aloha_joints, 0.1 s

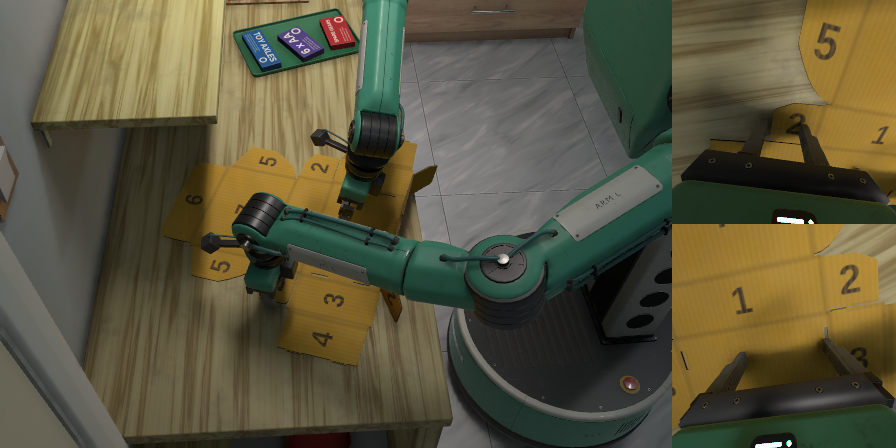R joints 91 5 -116 86 -100 66 -75, 589 42 16, 20 -7 -98, -34 -94 0, 110. L joints 75 27 -87 59 86 -79 13, 732 216 15, -3 -9 -100, -33 -94 9, 46. Torso joints 603. Base. Camera 686 908 1048, -6 -63 -78, -100 8 0
[1.311, 0.471, -1.521, 1.035, 1.497, -1.376, 0.221, 0.42, 1.591, 0.086, -2.033, 1.501, -1.746, 1.160, -1.304, 1.00, 0.603, 0.000, 0.000, 0.000]

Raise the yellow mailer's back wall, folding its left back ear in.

[1.302, 0.459, -1.511, 1.033, 1.510, -1.379, 0.220, 0.42, 1.566, 0.085, -2.046, 1.487, -1.757, 1.139, -1.313, 1.00, 0.600, 0.000, 0.000, 0.000]
